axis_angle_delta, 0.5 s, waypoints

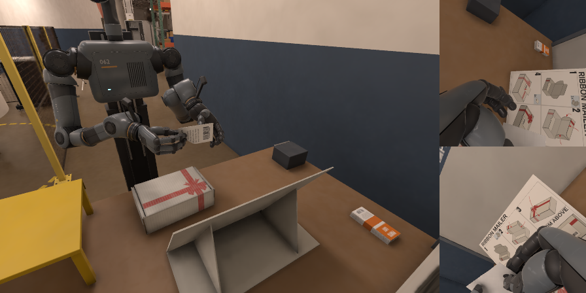R 581 71 269, 24 97 -3, 94 -24 -24, 0, tips 16 41 123, 24 52 125, 6 53 124, -13 48 121. L 589 171 260, 89 -42 -18, -17 -67 72, 72, tips 17 -3 124, 28 -91 124, 6 -91 124, -17 -91 121. Base. Camera 1132 -127 563, -74 46 -50, 52 86 2

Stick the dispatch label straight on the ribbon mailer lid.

right position: 0.2 -0.5 -0.1; rotation: 0.16 -0.53 0.83 2.6; thumb: 0.3 2.2 -1.0; index: -0.1 -1.3 -0.6; middle: 0.0 -0.7 -0.4; ring: 0.0 0.0 0.0
left position: -1.4 1.9 0.2; rotation: 0.31 -0.57 -0.76 9.6; gripper: 5.4; thumb: 0.0 -1.0 0.0; index: -0.1 1.1 0.0; middle: 0.0 1.1 0.0; ring: 0.1 1.0 0.0
base: 0.0 0.0 0.0
